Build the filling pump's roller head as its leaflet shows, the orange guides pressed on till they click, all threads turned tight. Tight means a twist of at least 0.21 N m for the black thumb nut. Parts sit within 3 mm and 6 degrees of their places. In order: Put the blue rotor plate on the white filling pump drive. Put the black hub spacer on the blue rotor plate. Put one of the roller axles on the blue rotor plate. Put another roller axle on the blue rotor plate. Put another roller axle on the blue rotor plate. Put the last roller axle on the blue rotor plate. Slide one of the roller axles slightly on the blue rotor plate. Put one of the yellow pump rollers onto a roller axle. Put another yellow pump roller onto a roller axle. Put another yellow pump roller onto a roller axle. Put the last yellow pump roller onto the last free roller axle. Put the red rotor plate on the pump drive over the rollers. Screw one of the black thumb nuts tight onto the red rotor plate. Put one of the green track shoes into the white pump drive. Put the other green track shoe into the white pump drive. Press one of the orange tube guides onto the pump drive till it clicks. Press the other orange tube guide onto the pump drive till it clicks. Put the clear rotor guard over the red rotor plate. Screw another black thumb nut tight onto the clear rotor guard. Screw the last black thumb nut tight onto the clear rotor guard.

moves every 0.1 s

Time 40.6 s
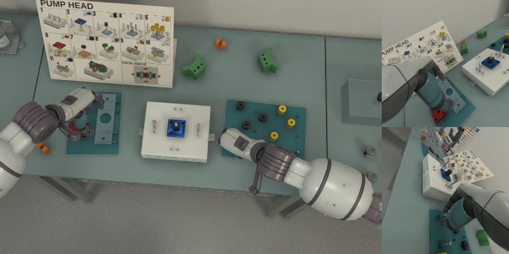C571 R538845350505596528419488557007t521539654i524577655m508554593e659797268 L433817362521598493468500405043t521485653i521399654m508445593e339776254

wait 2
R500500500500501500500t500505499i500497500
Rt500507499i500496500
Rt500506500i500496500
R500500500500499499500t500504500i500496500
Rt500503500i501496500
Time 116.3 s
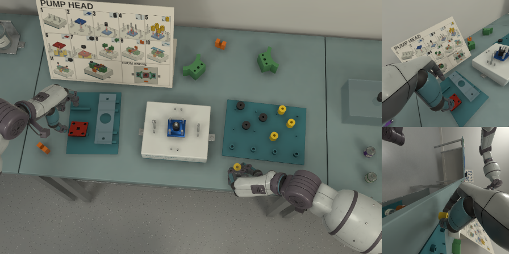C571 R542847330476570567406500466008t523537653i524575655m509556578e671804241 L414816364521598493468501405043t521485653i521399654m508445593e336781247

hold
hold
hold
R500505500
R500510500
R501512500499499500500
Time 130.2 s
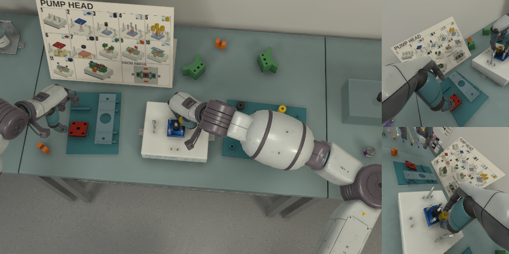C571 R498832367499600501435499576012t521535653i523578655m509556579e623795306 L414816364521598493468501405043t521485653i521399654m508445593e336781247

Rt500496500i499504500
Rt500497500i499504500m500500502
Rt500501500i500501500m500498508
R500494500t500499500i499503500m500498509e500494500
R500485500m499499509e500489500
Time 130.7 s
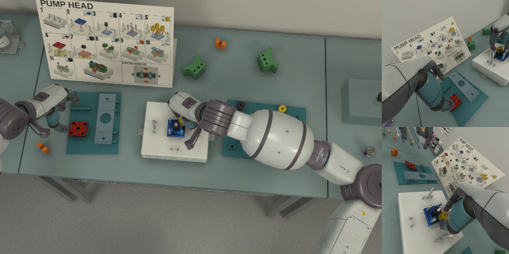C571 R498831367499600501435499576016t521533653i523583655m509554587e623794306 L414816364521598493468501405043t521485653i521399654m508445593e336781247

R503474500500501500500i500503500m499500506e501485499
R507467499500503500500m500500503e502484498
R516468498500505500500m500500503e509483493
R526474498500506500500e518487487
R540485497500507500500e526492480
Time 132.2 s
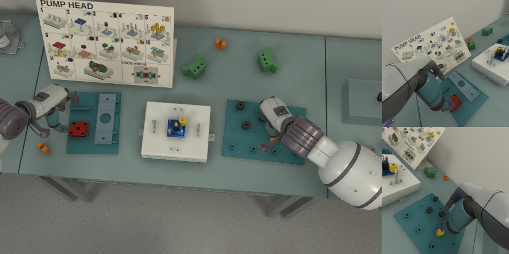C571 R566829361500600500478500598018t521532653i523586655m509554593e660792265 L414816364521598494468501405043t521485653i521399654m508445593e336780247

R542513496499507500500
R531509498500505500500
R522506498500503499500
R512504499500502499500
R505502500
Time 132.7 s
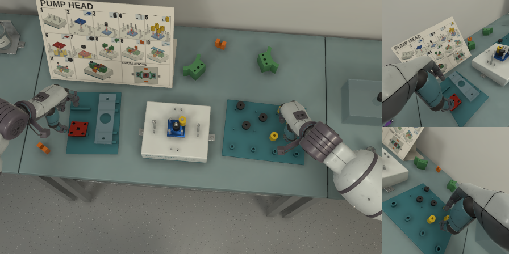C571 R578832360500600500485500599018t521532653i523586655m509554593e666795255 L414816364521598493468501405043t521485653i521399654m508445593e336780247

hold
hold
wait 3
R496507499
R491515498e499502503
R489523498e499504503
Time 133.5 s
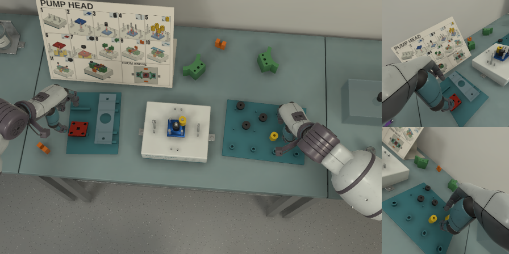C571 R577835360500600500485500599018t521532653i523586655m509554593e665795256 L414816364521598493468501405043t521485653i521399654m508445593e336781247

R489526498
R492526498
R495523499
R499515500
R500510500
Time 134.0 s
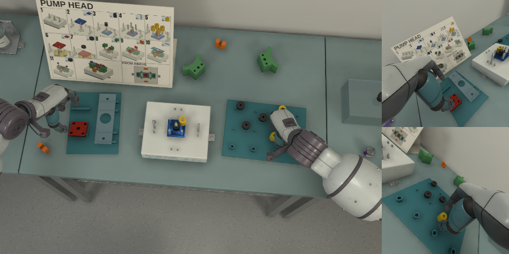C571 R573847359500600500485500599018t521532653i523586655m509554593e665799257 L414816364521598493468501405043t521485653i521399654m508445593e336781247

R500506500
hold
R500500500
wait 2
Rt500502500i500496500
Rt500504500i500495500
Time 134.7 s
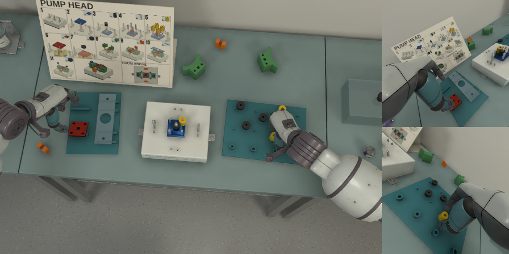C571 R573848359500600500485500599018t521532653i523585655m509554593e665800257 L414816364521598493468501405043t521485653i521399654m508445593e336781247

Ri500495500
R500500500500499500500t500503500i500494500
Rt500503500i500495500
R500500500500500500500i501494500
Rt500503501i500497500
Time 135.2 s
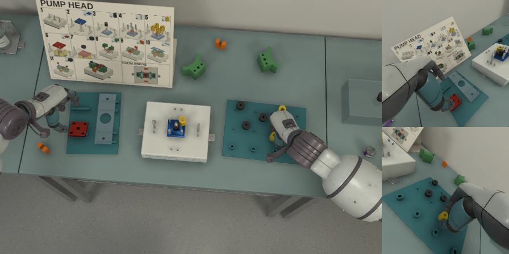C571 R573848359500600500484500599010t521536653i523578655m509554593e665800256 L414816364521598493468501405043t521485653i521399654m508445593e336781247

Rt500501500i500496499
Rt501505499i501494498m500500497
Rt501507497i501492497m500499496
hold
Rt500509498i501491498m500500496
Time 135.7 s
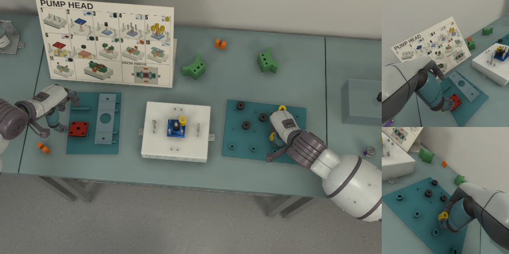C571 R573848359500600500485500599007t522537653i524575654m509553589e665800257 L414816364521598493468501405043t521485653i521399654m508445593e336781247

Ri501492498m500500496
R500495500m500500496
R500486500500501500500m500500496
R496475500500503500500
R489465501500507500500m500500496e494484514
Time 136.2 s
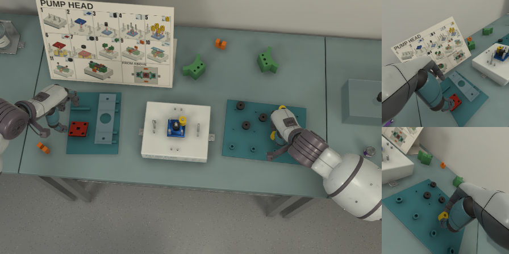C571 R573843359500600500486500599007t521537653i524575655m509554583e664798257 L414816364521598493468501405043t521485653i521399654m508445593e336781247

R478460502500511500500
R465459503500514499500t501508498m500501497
R453463504499516499500
R446469505499517499500e458478559
R442474506500519499500t502508498m500501499e452476560
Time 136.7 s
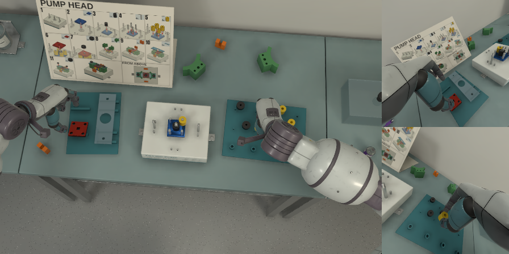C571 R555824361500600500511500599007t521538653i524575655m509555580e652789277 L414816364521598493468500405043t521485653i521399654m508445593e336781247

R440477506500520499500e445478560
R439480505500521499500e439480558
R438483505499521499500e434463551
R437485505499520499500e432440539
R437485505500520499500e429424527
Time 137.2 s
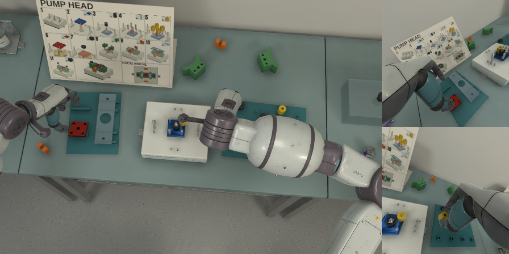C571 R528815363500600499542501591007t521538653i524575655m509556579e622772303 L414816364521598493468500405043t521485653i521399654m508445593e336781247

R439487505500519500500e426434521
R440490505500518500500e425451518
R445497505500516500500e430469516
R452505505500513500500e439484514
R463513504500510500500
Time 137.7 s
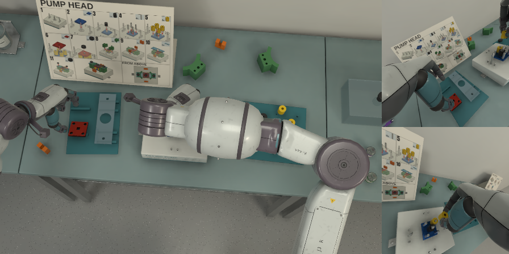C571 R496812366500600499570501572007t522538653i524575655m509556579e587749313 L414816364521598493468500405043t521485653i521399654m508445593e336781247

R476518502501507500500
R488520501501505500500
R496516500501504500500
R499510500
hold
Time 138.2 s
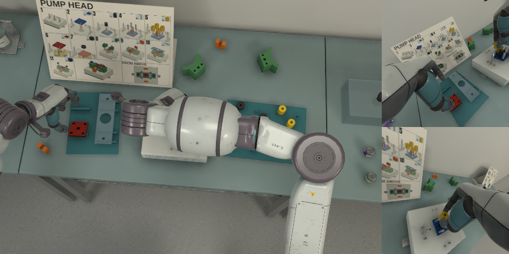C571 R489820367501600500576500565007t522538653i524575655m509556579e578753316 L414816364521598493468500405043t521485653i521399654m508445593e336781247

R500501500
hold
hold
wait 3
R500506499501500500500
R500511499502500500500
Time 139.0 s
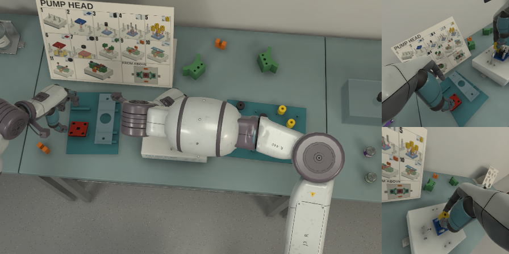C571 R489820367501600500576499565006t522539653i524574655m509556579e578754316 L414816364521598493468501405043t521485653i521399654m508445593e336781247

R500513500502500499500
R500509501
R500505500
hold
hold
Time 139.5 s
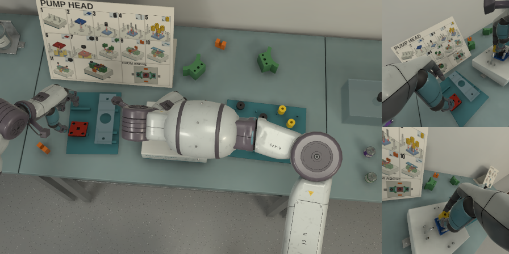C571 R489825367501600502576498565006t522539653i524574654m509556579e577756317 L414816364521598493468501405043t521485653i521399654m508445593e336781247

hold
R500505500
R500511500e500503501
R500515500e500503501
R500514500
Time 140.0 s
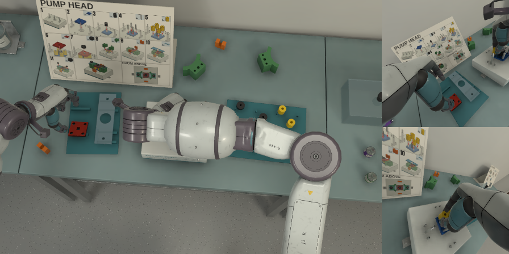C571 R489828367501600502576498565005t522539652i524574654m509556579e577757318 L414816364521598493468501405043t521485653i521399654m508445593e336781247

R500512500
R500509500
hold
hold
hold
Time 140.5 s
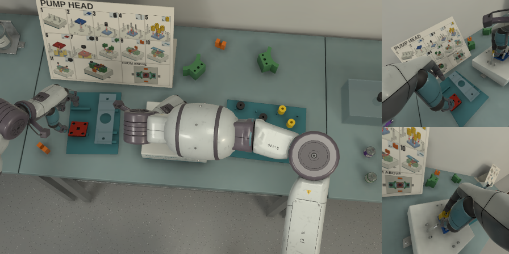C571 R489831367501600502576497565005t522539652i524574654m509556579e577759318 L414816364521598493468501405043t521485653i521399654m508445593e336781247

R500501500i501494499
Rt500503499i500497499
Rt500499500i500500499
R500500500i500500499
Rt500499500i500501500
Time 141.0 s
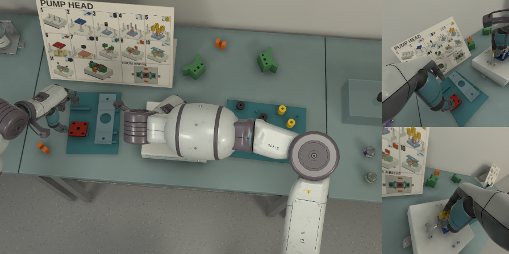C571 R489832367501600502576498565008t521538652i524576654m509556579e577759318 L414816364521598493468501405043t521485653i521399654m508445593e336781247

Rt500499500
Rt500499500i500501500
Rt500495500i499505500m500500501
Rt500493501i499508500m500497505
Rm500499509
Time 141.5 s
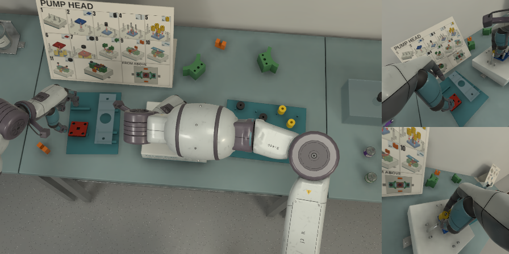C571 R489832367501600502576497565014t521533653i523581655m509555580e577759318 L414816364521598493468501405043t521485653i521399654m508445593e336781247

Rt500498500m500500506
Rt500501500i500501500m500500503
Rm500500503
R500500500500501500500m500500503
hold
Rm500500503
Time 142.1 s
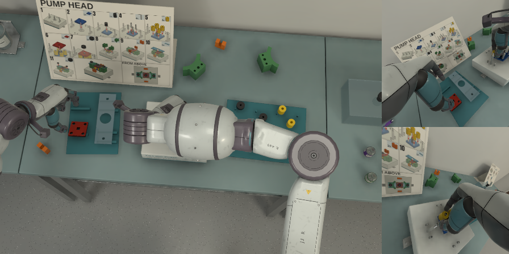C571 R489832367501600502576498565017t521532653i523585655m509554589e577759318 L414816364521598493468501405043t521485653i521399654m508445593e336781247

Rm500500503
hold
R500498500t500499500m500501502
R500489500
R501479500500499500500
R505470501500497500500
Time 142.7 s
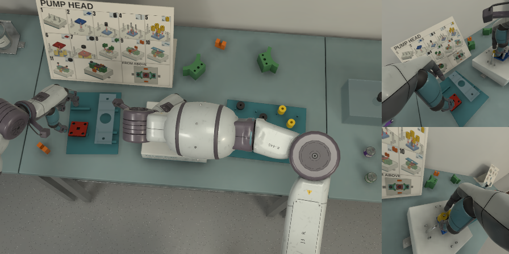C571 R489829367501600502576498565018t521531653i523585655m509555593e577757318 L414816364521598493468500405043t521485653i521399654m508445593e336781247

R512466502500495500500e516481490
R525469504500494501500e529483487
R537478506500492501500e540489485
R551489509500490500500e555498482
R560497510500488500500e563504478
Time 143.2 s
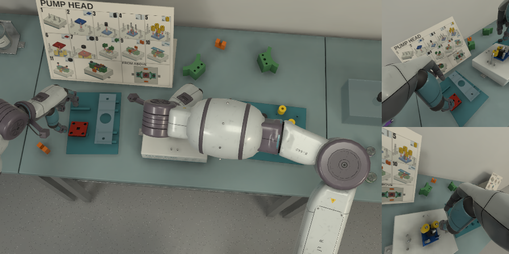C571 R503815369501600503567498574019t521531653i523585655m509555593e593751311 L414816364521597493468501405043t521485653i521399654m508445593e336781247

R564505510499486500500e568510474
R565510510499485501500e567516471
R564513511499485501500e564517468
R563515511500485500500e560519466
R562516511500485500500e557522464
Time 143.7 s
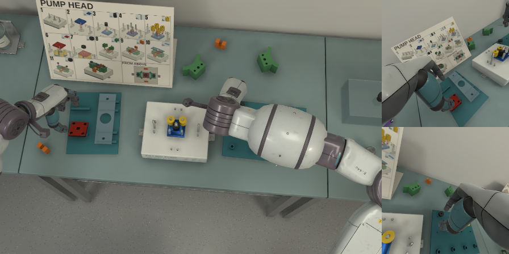C571 R536820375500600501546499589019t521531653i523585655m509555593e626758296 L414816364521598494468501405043t521485653i521399654m508445593e336781247

R563517510500485500500e553523462
R564515511500485501500e549523460
R563515510500486501500e544523460
R561516510500487501500e538522462
R557515510500489500500e531519466
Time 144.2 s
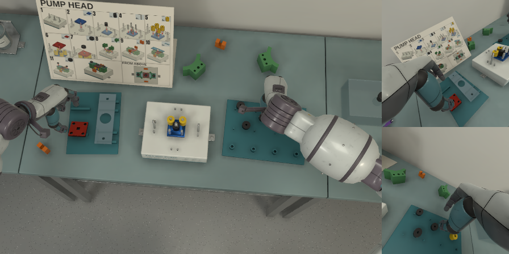C571 R567828380500600500522500597019t521531653i523585655m509555593e649769277 L414816364521598494468501405043t521485653i521399654m508445593e336781247

R550512509500491500500e523516473
R540510506500493500500e517511478
R528506505
R518505503500498500500
R508501502
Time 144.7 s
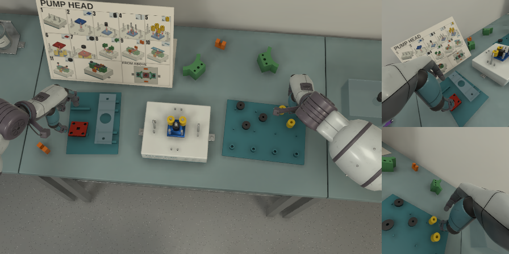C571 R586832383500600500512500599019t521531653i523585655m509555593e657774267 L414816364521598494468501405043t521485653i521399654m508445593e336781247

hold
R500500500
hold
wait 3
R495507500
R492514499
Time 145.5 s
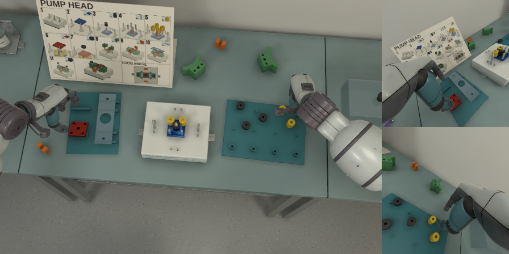C571 R585834383500600500511500599019t521531653i523585655m509555593e658775267 L414816364521598493468501405043t521485653i521399654m508445593e336781247

R489523499
R490527499
R493527500e498507505
R496522500
R498515500
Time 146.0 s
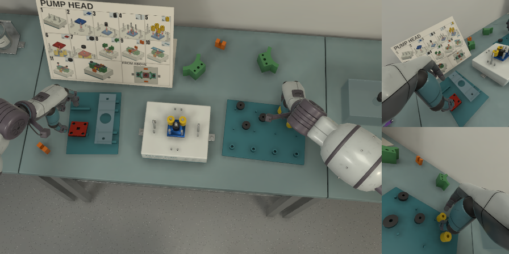C571 R582846383500600500511500599019t521531653i523585655m509555593e656779270 L414816364521598493468501405043t521485653i521399654m508445593e336782247

R499510500
R500505500
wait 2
Rt500502500i500499500
Rt500505500i500496500
Rt500505500
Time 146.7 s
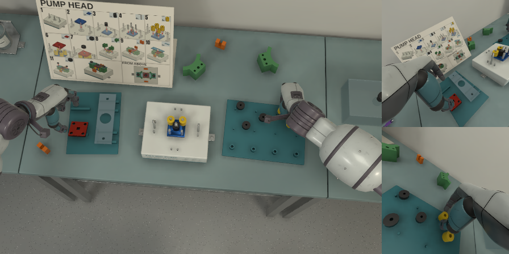C571 R582848383500600500511500599016t521533653i523584655m509555593e656780270 L414816364521598493468501405043t521485653i521399654m508445593e336782247

R500500500500499500500t500505500i500496500
Rt500504500i501495500
R500500500500500500500t500504500
Rt500504500i501495500
Rt500501500i500499500
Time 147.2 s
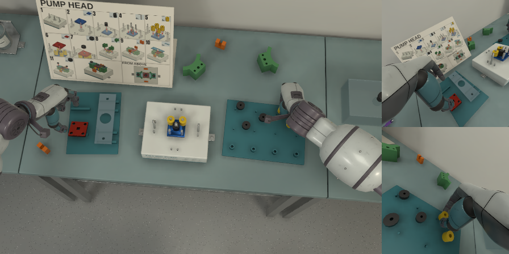C571 R582848383500600500511500599008t521538654i524578655m509555593e656780270 L414816364521598493468501405043t521485653i521399654m508445593e336782247

Rt500504499i500496499m500500498
Rt501508498i501493498m500499496
hold
Rt500509498i501491498m500500496
Rm500500496
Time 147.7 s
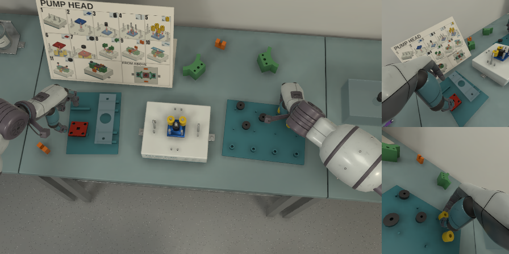C571 R582848383500600500511500599006t521539653i524577655m509554588e656780270 L414816364521598493468501405043t521485653i521399654m508445593e336782247

R500496500t501508498m500500496
R500487500500499500500m500500496
R496475499500498500500
R490465497500495500500m500500496e498485499
R479461494500493500500e496481501
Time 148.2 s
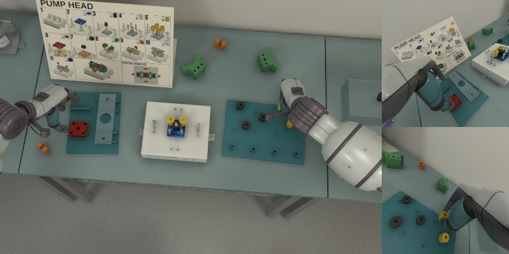C571 R579837382500600500506500600006t521539653i523577655m509554582e656777270 L414816364521598493468501405043t521485653i521399654m508445593e336781247

R467460491500490500500m500500496e492480506
R455465488500489500500e489483511
R449469487500487500500e487485514
R445476485499487500500m500501499e484485517
R443479485499486500500e482486519
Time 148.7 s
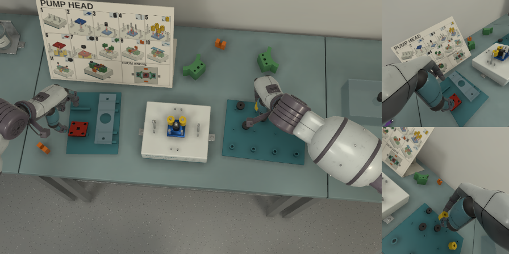C571 R558823376501600500488500599006t521539653i523577655m509555579e651768275 L414816364521598493468500405043t521485653i521399654m508445593e336781247

R442482485500485500500e480489521
R442484485500485501500e480489520
R441486484499485501500e477489522
R441486484499485501500e475490523
R441487484500485500500e472490524
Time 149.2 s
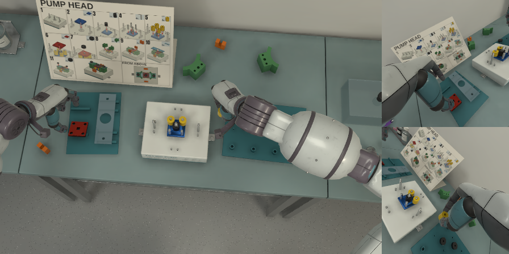C571 R525814367501600500460500592007t522539653i523577655m509555579e639762286 L414816364521598493468500405043t521485653i521399654m508445593e336781247

R442488485500486500500e470490524
R441490485500487501500e468490524
R442493485500487501500e467493524
R447500485499489501500e469496522
R454507488499491501500e472500520
